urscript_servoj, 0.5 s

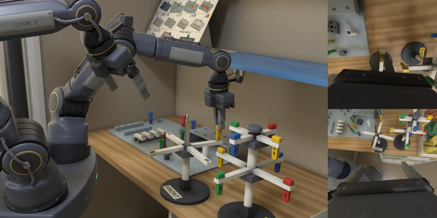R joints -26 -22 2 114 -5 66 -22, 308 -134 405, 38 41 -83, 73 -68 0, 110. L joints -47 61 -71 69 34 73 14, 584 143 225, 9 7 -99, 45 -89 -2, 13. Torso joints 584. Base. Camera 405 -973 597, -1 96 -28, 100 1 2
servoj([-0.4540, -0.3905, 0.0311, 1.9861, -0.0883, 1.1572, -0.3824]) # right
rq_move(0) # right
servoj([-0.8147, 1.0596, -1.2453, 1.2115, 0.5905, 1.2816, 0.2445]) # left
rq_move(225) # left
set_torso([0.584])
set_base([0.000, 0.000, 0.0000])

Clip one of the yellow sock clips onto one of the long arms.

servoj([-0.8126, 1.0652, -1.2388, 1.2223, 0.5937, 1.2661, 0.2418]) # left
rq_move(239) # left
set_base([0.000, 0.000, -0.0002])
